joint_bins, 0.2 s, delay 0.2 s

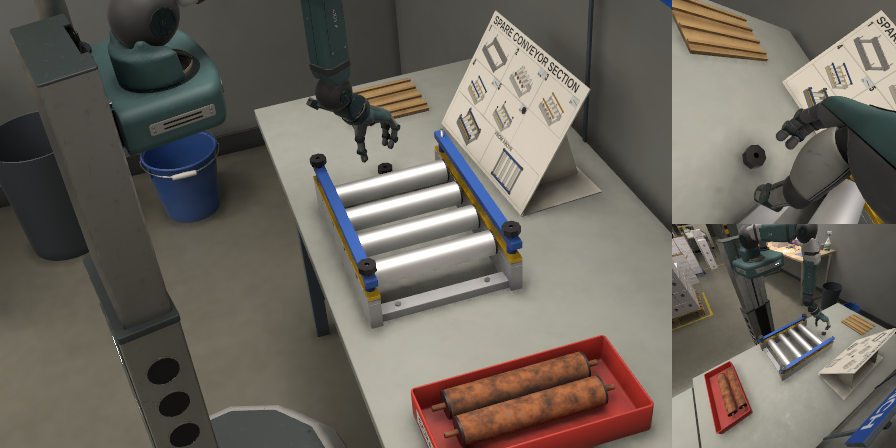R joints -18 79 102 -37 2, 521 170 88, 0 2 -100, 96 28 0, 57, tips 15 10 124, 24 83 126, 6 83 125. Torso joints 936. Base. Camera -207 -1425 1220, 28 75 -60, 89 -44 -12

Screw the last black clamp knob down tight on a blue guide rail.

128 133 119 132 127 152 128 128 128 128 128 128 128 128 128 128 128 128 128
